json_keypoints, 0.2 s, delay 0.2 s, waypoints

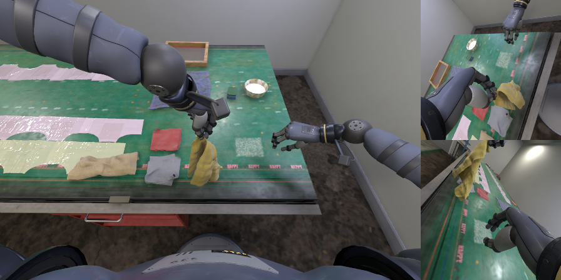R 468 -259 963, 12 32 -94, 32 88 34, 20, tips 15 29 124, 24 64 126, 6 65 125, -10 40 66, -21 40 60. L 394 22 1136, -17 13 -98, -77 60 21, 0, tips 17 -43 122, 24 -55 125, 7 -53 124, -10 -43 56, -22 -42 51. Base. Head 0 55. Camera 122 0 1500, 57 0 -82, 0 -100 0
{"right": {"points": [454.1, -296.9, 1075.5, 462.0, -276.8, 955.7, 474.9, -241.0, 969.4], "thumb": [14.6, 29.0, 124.5], "index": [23.7, 64.2, 125.6], "middle": [6.3, 64.8, 124.9], "ring": [-9.8, 40.0, 66.1], "little": [-21.3, 39.5, 59.5]}, "left": {"points": [414.0, 7.2, 1253.3, 386.2, 28.5, 1138.0, 401.6, 16.4, 1133.8], "thumb": [17.0, -42.8, 122.4], "index": [23.6, -54.6, 125.0], "middle": [7.0, -53.0, 124.2], "ring": [-9.8, -42.6, 55.7], "little": [-21.9, -41.8, 50.9]}, "base": [0.0, 0.0, 0.000], "head": [0.001, 0.960]}

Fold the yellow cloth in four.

{"right": {"points": [454.5, -297.3, 1075.2, 462.3, -277.2, 955.5, 475.3, -241.4, 969.1], "thumb": [14.6, 29.1, 124.5], "middle": [6.3, 64.1, 125.7], "little": [-21.1, 39.5, 59.7]}, "left": {"points": [434.4, -8.8, 1233.8, 406.8, 12.4, 1118.5, 422.2, 0.3, 1114.4], "thumb": [17.5, -56.8, 116.1], "index": [21.6, -45.0, 120.8], "middle": [5.5, -45.9, 120.4], "ring": [-9.9, -42.8, 55.4], "little": [-21.6, -41.8, 50.9]}}
